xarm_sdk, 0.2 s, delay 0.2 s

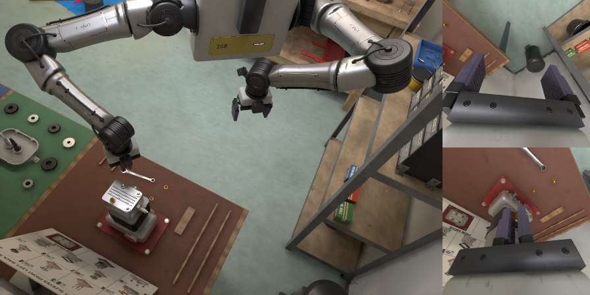R 319 -408 207, 0 1 -100, -27 96 0, 9. L 250 11 319, 0 0 -100, 0 100 0, 94. Base. Camera 877 -327 1164, -50 21 -84, 22 97 12
right.set_servo_cartesian([318.6, -408.0, 207.4, 179.8, 0.3, -164.3])
right.set_gripper_position(83)
left.set_servo_cartesian([250.3, 11.1, 319.0, -179.9, 0.0, 180.0])
left.set_gripper_position(850)
base.move(0.0, 0.0, 0.0)

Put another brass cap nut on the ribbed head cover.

right.set_servo_cartesian([352.8, -398.5, 238.5, 179.9, 0.3, -121.7])
right.set_gripper_position(0)
left.set_servo_cartesian([250.3, 11.5, 319.1, -180.0, 0.0, 180.0])
